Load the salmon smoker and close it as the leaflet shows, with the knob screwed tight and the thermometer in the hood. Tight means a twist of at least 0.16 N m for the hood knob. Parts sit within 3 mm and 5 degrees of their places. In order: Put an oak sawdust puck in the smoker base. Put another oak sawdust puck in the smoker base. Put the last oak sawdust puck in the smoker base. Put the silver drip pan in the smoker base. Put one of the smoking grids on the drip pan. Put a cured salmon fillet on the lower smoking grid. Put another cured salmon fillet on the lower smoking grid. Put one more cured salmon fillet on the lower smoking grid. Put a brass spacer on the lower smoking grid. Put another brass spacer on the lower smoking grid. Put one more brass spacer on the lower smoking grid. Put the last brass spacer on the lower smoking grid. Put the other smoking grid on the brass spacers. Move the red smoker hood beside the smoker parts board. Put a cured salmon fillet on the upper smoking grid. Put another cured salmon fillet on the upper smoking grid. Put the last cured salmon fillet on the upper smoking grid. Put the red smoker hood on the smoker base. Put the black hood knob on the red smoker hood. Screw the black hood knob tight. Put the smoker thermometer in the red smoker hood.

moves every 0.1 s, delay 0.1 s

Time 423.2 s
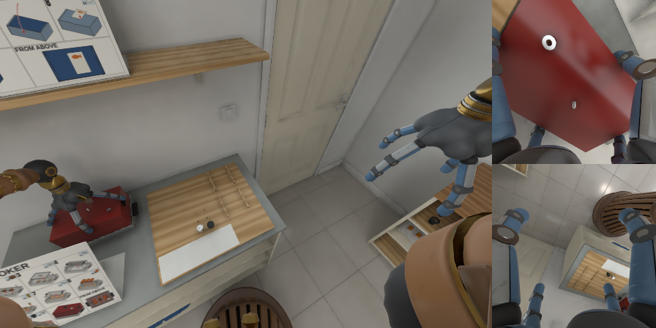C548 R612593329500600500401500488195t500390679i609500679m500609679r391500679e673552248 L324693350499600496545497411174t500597679i641500661m500404679r358500661e332575260

L502498502
L502499500502500500500
L502500498503500499500
L501501496503500499500
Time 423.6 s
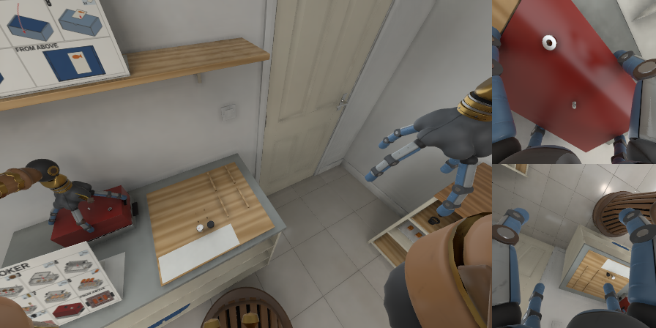C548 R612593329500600500401500488195t500390679i609500679m500609679r391500679e673552248 L324693351499600497545497411174t500597679i641500661m499404679r358500661e333576260

L501501496m501550498
L501500496502500500500
L501499497501500500500
hold
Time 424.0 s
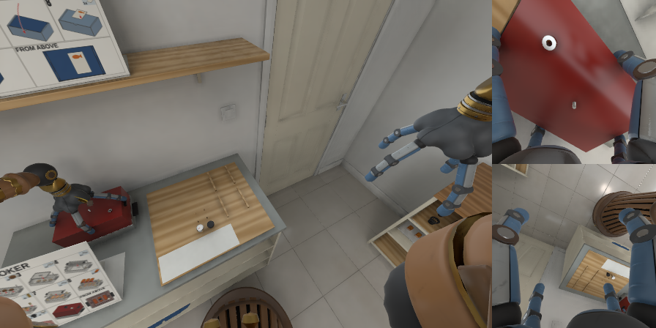C548 R612593329500600500401500488195t500390679i609500679m500609679r391500679e673552248 L324695350500600500545500411174t500597679i641499661m499404679r358500661e332577257

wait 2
L501500498t500475502i495500504m501538501r505500504
Lt500492501i498500502m500513502r502500502
Lt500501500i499500500m500499500r501500500
Lt500502500i499500501r501500500
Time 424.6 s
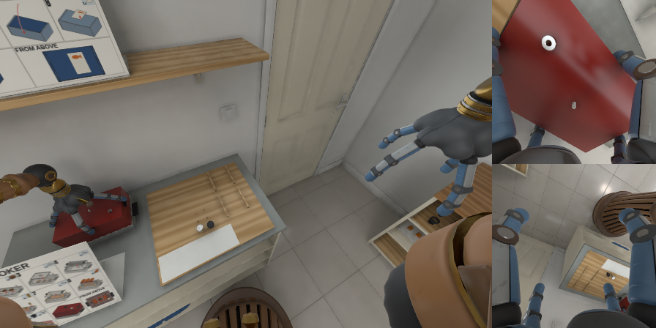C548 R612593329500600500401500488195t500390679i609500679m500609679r391500679e673552248 L324695350500600500545500411176t500598679i642499660m500402679r357500660e332577257

Lt500502500i499500501m500499500
Lt500502500m500499500r501500501
Lt500505500i499501501m500495501r502500502
Lt500508500i501501499m500489500
Lt500508500m500491500r501501502
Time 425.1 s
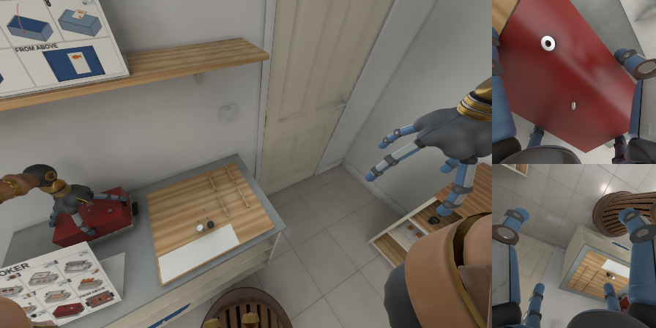C548 R612593329500600500401500488195t500390679i609500679m500609679r391500679e673552249 L324695350500600500545500411186t500603679i643499660m500397679r357500660e332577257

Li503501498m500496500r500501501
Lr498501499
Lr498500498
L501498500r501500500
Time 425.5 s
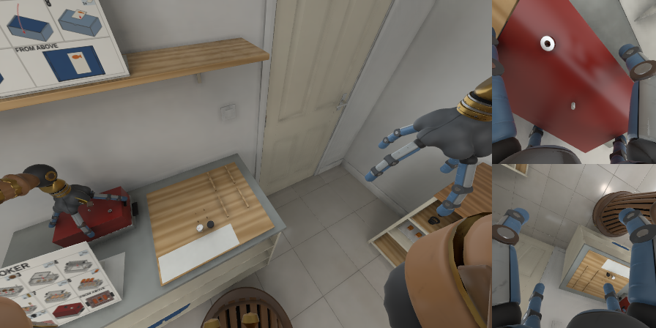C548 R612593329500600500401500488195t500390679i609500679m500609679r391500679e673552249 L324695350500600500545500411195t500610679i646500657m500390679r355500659e332577257

L501491499r498500498
L500483499r496500496e499489500
L500476499e499483499
L501473499r496500496
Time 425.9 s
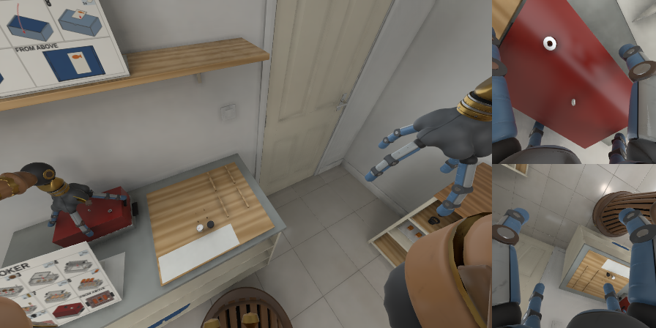C548 R612593329500600500401500488195t500390679i609500679m500609679r391500679e673552249 L324692350500600500545500411195t500610679i646500658m500390679r357500660e332575257

L501477499
L500484499
L500491499r498500498
hold
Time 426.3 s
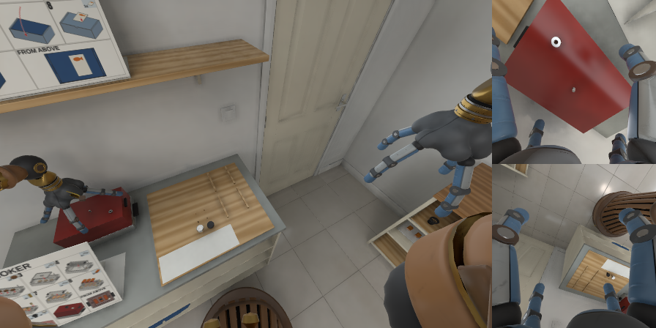C548 R612595329500600500401500488195t500390679i609500679m500609679r391500679e673553249 L324683350500600500545500411195t500610679i646500658m500390679r357500660e331570255

hold
Lr495500496
hold
Lr496500497
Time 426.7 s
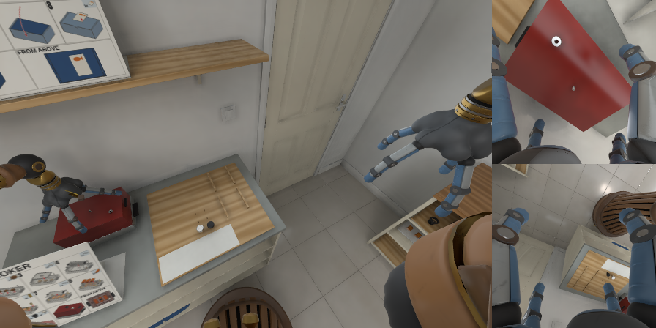C548 R612595329500600500401500488195t500390679i609500679m500609679r391500679e673553249 L324683350500600500545500411195t500610679i646500658m500390679r356500659e331570255

L501498499
hold
L501499499
hold
hold
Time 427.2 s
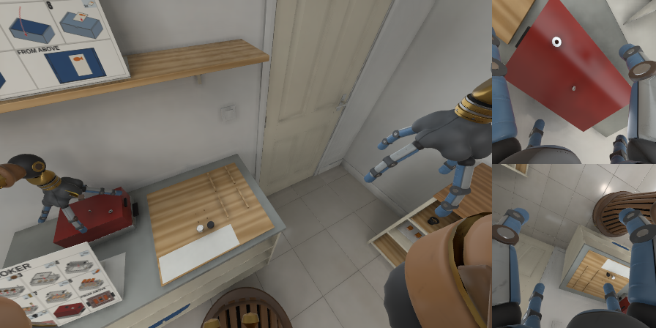C548 R612595329500600500401500488195t500390679i609500679m500609679r391500679e673553248 L324683350500600500545500411195t500610679i646500658m500390679r355500658e331570255

hold
Li498500502r501500501
Li490500508r509500507
Li477500516r522500515
Li470500518r531500518
Li473500514r527500514
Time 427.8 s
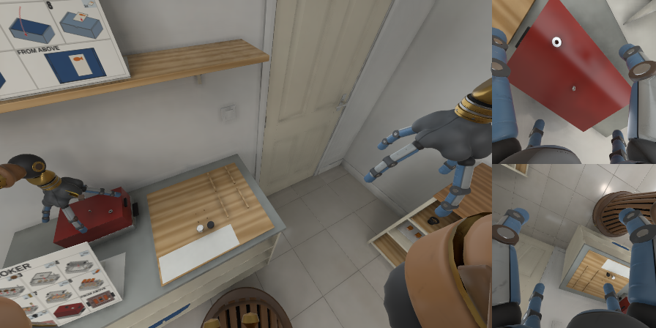C548 R612595329500600500401500488195t500390679i609500679m500609679r391500679e673553249 L324683350500600500545500411195t500610679i631500669m500390679r368500668e331570255

hold
hold
hold
Li499500500
L503493499t500494500i494500500m500506500r506500500
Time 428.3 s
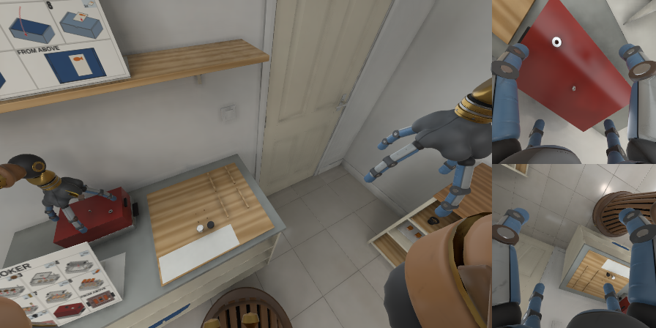C548 R612595329500600500401500488195t500390679i609500679m500609679r391500679e673553248 L324683350500600500545500411195t500610679i610500679m500390679r390500679e331570255

L506483499500499500500t500489500i489500500m500511500r511500500
L518483498500497500500t500489500i489500500m500511500r511500500
L538496498500494500500t500491499i490500499m500511499r510500499e500494502
L550506498500492500500t500494499i490500499m500511499r511500499e501498507
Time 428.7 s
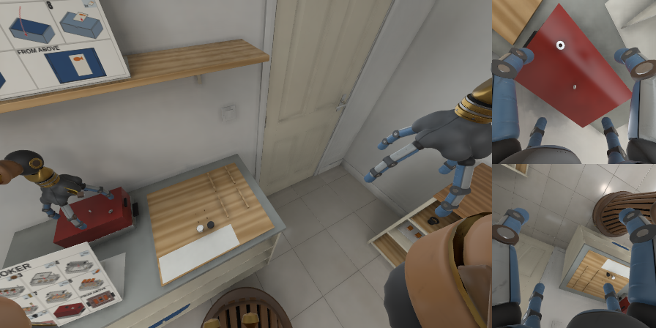C548 R612595329500600500401500488195t500390679i609500679m500609679r391500679e673553249 L330678350500600500548500412177t500598679i598500679m500402679r401500679e331566254

L554509498500491500500t500495500i489500500m500511500r511500500e502500511
L554510498500491499500t500494500i488500500m500512500r512500500e502503512
L554509497500491499500t500493500i488500500m500513500r513500500e501505513
L553509497500491499500t500492500i488500500m500512500r512500500e503507516
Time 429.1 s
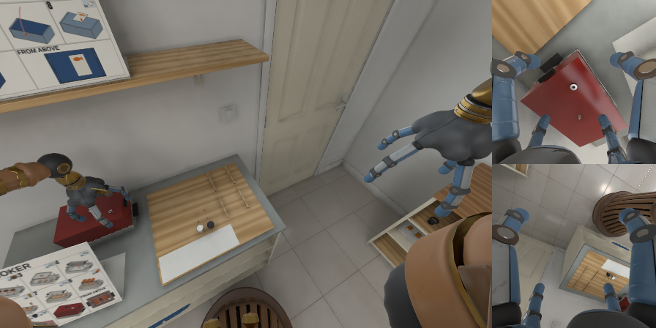C548 R612595329500600500401500488195t500390679i609500679m500609679r391500679e673553249 L351681349499600500558500419159t500592679i587500679m500413679r413500679e331566257

L553510497500491499500t500492500i488500500m500512500r512500500
L554510497500492500500t500491500i488500500m500512500r512500500
L554510497500492500500t500491500i488500500m500512500r512500500e506513523
L553510498500491499500t500491500i488500500m500512500r512500500e508514526
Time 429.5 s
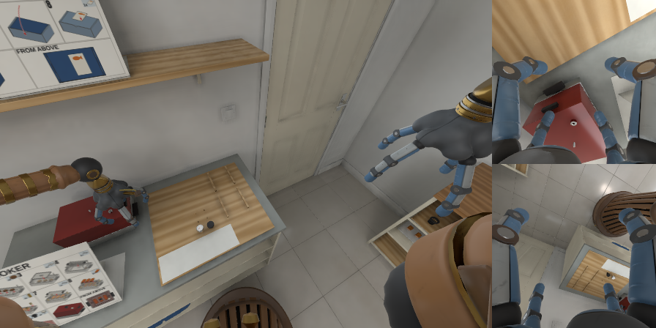C548 R612594329500600500401500488195t500390679i609500679m500609679r391500679e673552249 L375686348499600500569501428134t500582679i572500679m500428679r428500679e333570264

L553510497500491499500t500491500i488500500m500512500r512500500e509517526
L553510497500491499500t500490500i488500500m500512500r512500500e510520526
L553509497500491500500t500488500i488500500m500512500r512500500e513523529
L553509497500492500500t500488500i488500500m500512500r512500500e514523529
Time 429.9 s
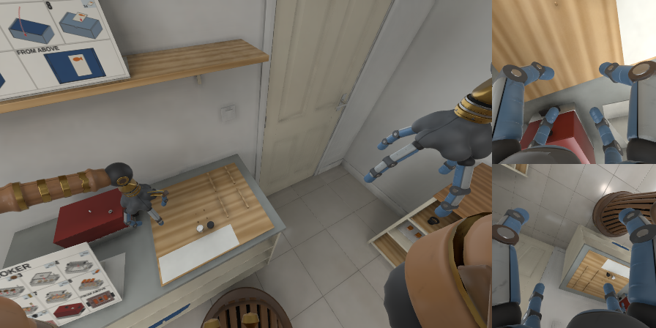C548 R612595329500600500401500488195t500390679i609500679m500609679r391500679e672553248 L398691348500600500579500438108t500570679i559500679m500442679r442500679e336577276

L553509497500492499500t500488500i488500500m500512500r512500500e518524531
L553510497500491499500t500488500i488500500m500512500r512500500e520525531
L553510498500491500500t500488500i488500500m500512500r512500500e523527532
L553510498500492500500t500488500i493500500m500505500r505500500e525527532
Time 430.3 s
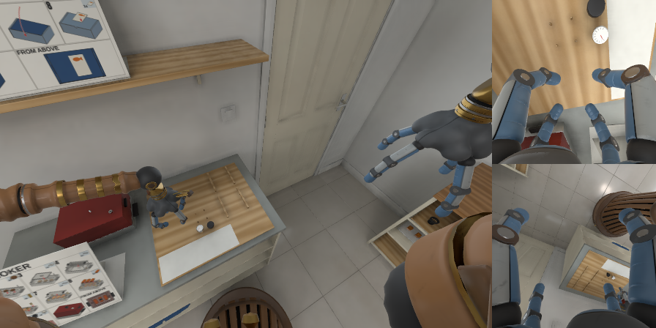C548 R612595329500600500401500488195t500390679i609500679m500609679r391500679e672553248 L422696347500600500587500450079t500555679i544500679m500456679r456500679e344588289

L553510497501492500500t500488500i494500500m500505500r506500500e527528530
L552509497501491500500t500488500i496500500m500503500e529527529
L550509497500491499500t500498499i494500498m500507498r507500498e531526527
L540511497500494499500t500490495i481500492m500519492r519500492e528523521
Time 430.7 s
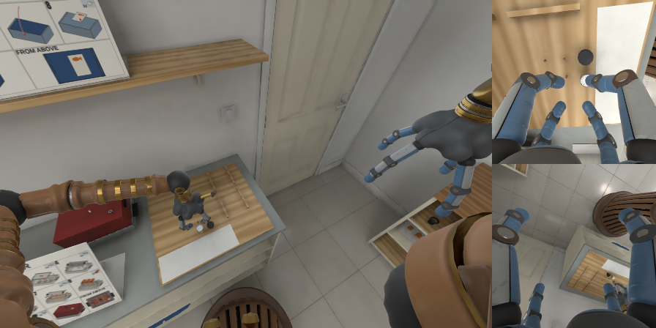C548 R612595329500600500401500488195t500390679i609500679m500609679r391500679e672553248 L446700346499600500593501462056t500540679i536500679m500464679r464500679e356600303

L525513498501496500500t500496500i499500500m500501500r501500500e519518512
L511511498t500492499i493500498m500506498r507500498e510511505
L503505498t500489497i489500495m500511495r511500495
L499500499500500499500t500501501i506500502m500494502r494500502
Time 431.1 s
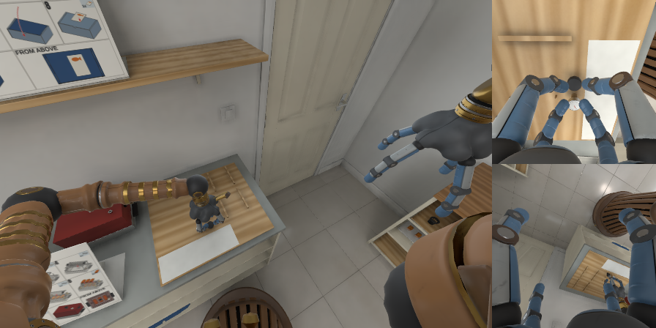C548 R612595329500600500401500488195t500390679i609500679m500609679r391500679e672553248 L459705345499600500595501469041t500533677i528500677m500472676r472500677e365608309

Li510500504
hold
hold
hold
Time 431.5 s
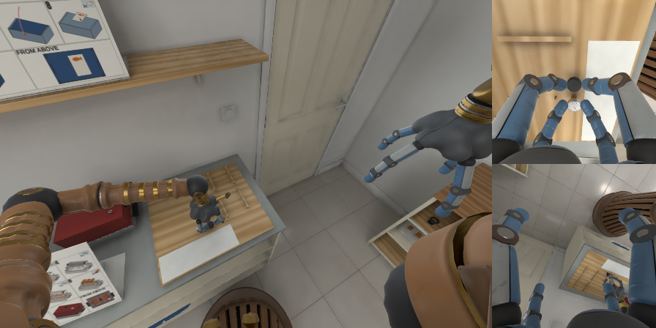C548 R612595329500600500401500488195t500390679i609500679m500609679r391500679e672553248 L459706346500600500595500469046t500533678i533500679m500467678r467500678e365608309

L498500499
hold
hold
hold
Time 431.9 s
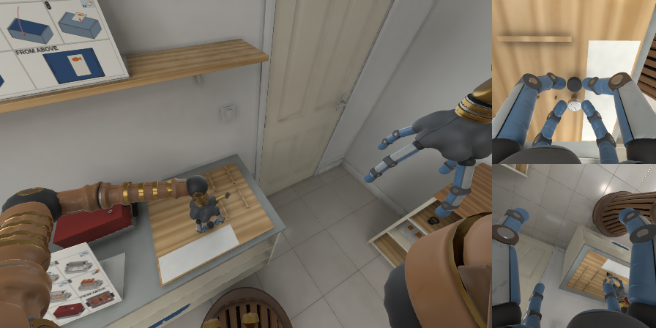C548 R612595329500600500401500488195t500390679i609500679m500609679r391500679e672553248 L458706346500600500595500469048t500534679i534500679m500466678r467500678e365608309

hold
L500508499
L499516498
L499519498
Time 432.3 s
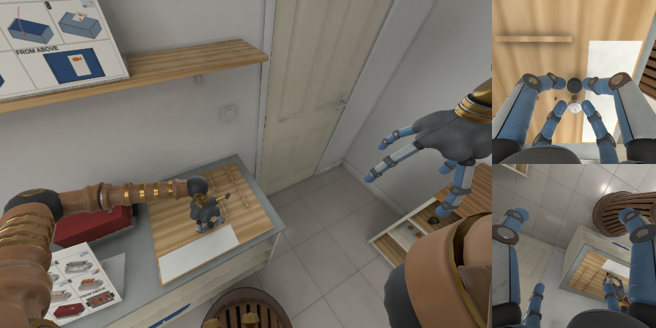C548 R612595329500600500401500488195t500390679i609500679m500609679r391500679e672553248 L459708346500600500595500469048t500534679i534500679m500466678r467500678e365609309

L499519498e504508499
L499516498e504506500
L499511499e503505500
L499506499
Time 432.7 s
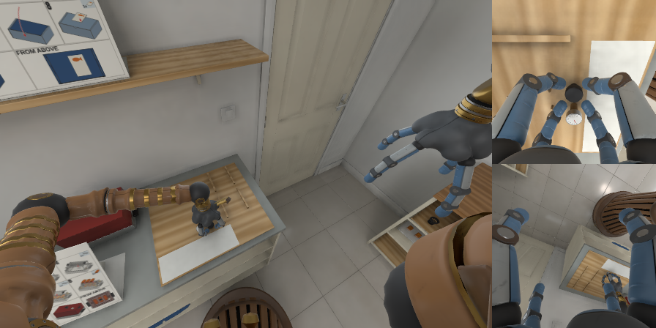C548 R612595329500600500401500488195t500390679i609500679m500609679r391500679e672553248 L459716345500600499595500469048t500534679i534500679m500466678r466500678e367613308

hold
hold
Lt500498501i497500500m500501501r502500501
Lt500496501i495500500m500504501r504500501
Lt500495500i495500500r505500500
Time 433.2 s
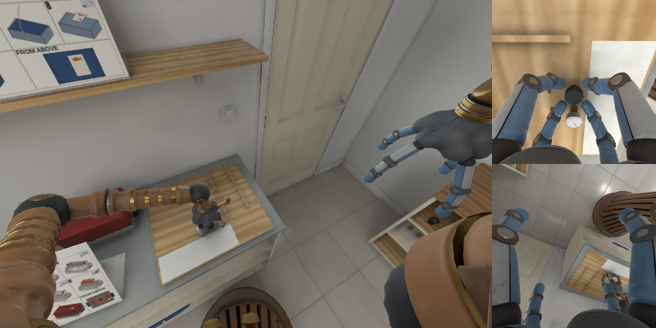C548 R612595329500600500401500488195t500390679i609500679m500609679r391500679e672553248 L458717345500600500595500469047t500533679i533500679m500466679r467500679e367614308

Lt500494500i495500500m500506500r506500500
Lt500494500i495500500m500506500r506500500
Lt500495500i494500500m500506500r506500500
Lt500494500i494500500m500506500r506500500
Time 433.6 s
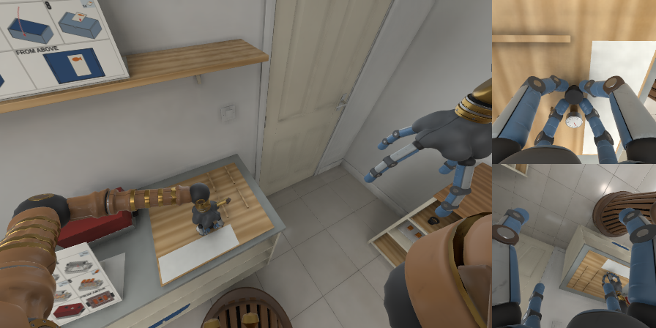C548 R612595329500600500401500488195t500390679i609500679m500609679r391500679e672553248 L458717345500600500595500469033t500526679i527500679m500473679r473500680e367614308

Lt500498499i498500499m500503499r503500499
Lt500494497i493500496m500508496r508500496
Lt500491494i487500492m500514492r514500492
L499498499t500488494i484500492m500517491r517500491
L499487499
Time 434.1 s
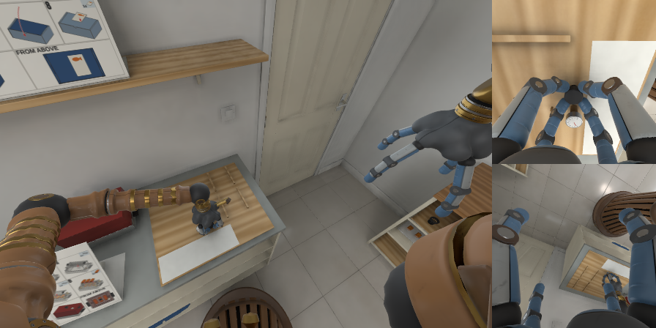C548 R612595329500600500401500488195t500390679i609500679m500609679r391500679e672553248 L458717345500600500595500469030t500524679i525500679m500475679r475500679e367614308

L497475499500499500500
L485470499500495500500e485483494
L470471500500491500500e475480484
L456477501500488500500e471483474
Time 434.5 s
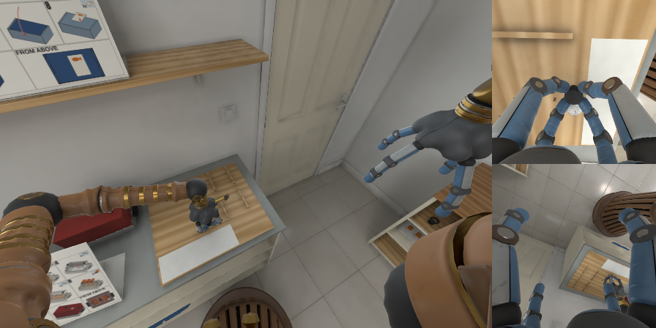C548 R612595329500600500401500488195t500390679i609500679m500609679r391500679e672553248 L456708345500600500596500472029t500524679i524500679m500475679r476500679e363609306

L449484500500486500500e470486467
L447487501500485500500e471486465
L447487501500484500500e474487465
L448487501500484500500e477487465
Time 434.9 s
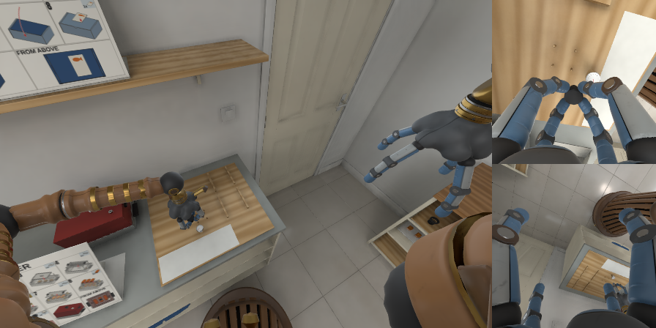C548 R612595329500600500401500488195t500390679i609500679m500609679r391500679e672553248 L435700346500600501600500493029t500524679i524500679m500475679r476500679e350602292

L448487500499485500500e480487466
L447487500499485500500e482486467
L447487501500484501500e485488469
L447487501500484501500e487488470
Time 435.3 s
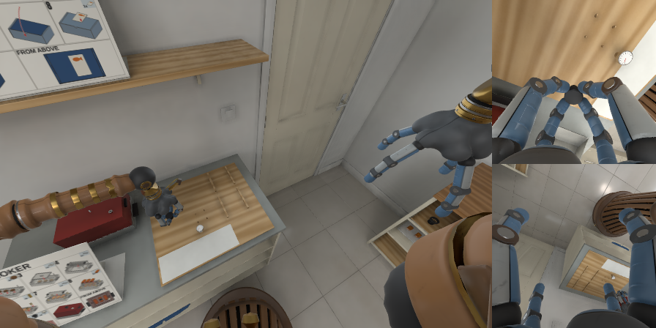C548 R612595329500600500401500488195t500390679i609500679m500609679r391500679e672553248 L412694347501600500599499517029t500524679i524500679m500475679r476500679e340596276

L447487501500485500500e489488472
L447487501500485500500e491490474
L448487500500485501500e492490476
L448486500500485501500e494491479
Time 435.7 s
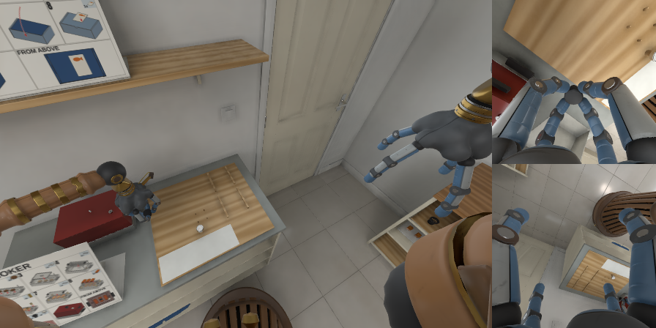C548 R612595329500600500401500488195t500390679i609500679m500609679r391500679e672553248 L388688348501600500591499540029t500524679i524500679m500475679r476500679e335591262

L448486501500484500500e495491481
L447487501500484500500e496490485
L447487501500485501500e497492488
L448486501500485501500e498494490
